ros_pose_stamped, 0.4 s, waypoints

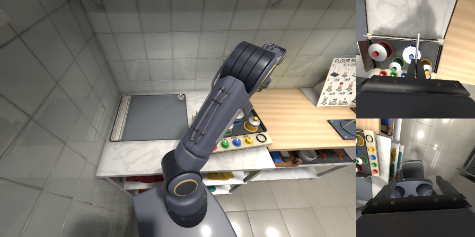R 369 -79 463, 0 0 -100, 0 -100 0, 110. L 513 432 218, -1 8 -100, 97 -24 -3, 3. Base. Head 68 52. Camera 1 70 718, 23 57 -79, 93 -37 0
right_pose: {position: {x: 0.3689, y: -0.0794, z: 0.4634}, orientation: {x: 1.000, y: 0.000, z: -0.001, w: 0.001}}
right_gripper: {position: 0.1100}
left_pose: {position: {x: 0.5132, y: 0.4322, z: 0.2180}, orientation: {x: -0.787, y: -0.616, z: -0.020, w: 0.035}}
left_gripper: {position: 0.0033}
base: {forward: 0.0000, left: 0.0000, turn_left: 0.000}
head: {pan: 1.186, tilt: 0.909}

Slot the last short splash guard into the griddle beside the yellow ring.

right_pose: {position: {x: 0.3688, y: -0.0795, z: 0.4634}, orientation: {x: 1.000, y: 0.000, z: -0.001, w: 0.000}}
left_pose: {position: {x: 0.5990, y: 0.3769, z: 0.2049}, orientation: {x: -0.784, y: -0.620, z: -0.031, w: 0.032}}
left_gripper: {position: 0.0004}
base: {forward: 0.0002, left: 0.0003, turn_left: -0.001}
head: {pan: 1.184, tilt: 0.908}
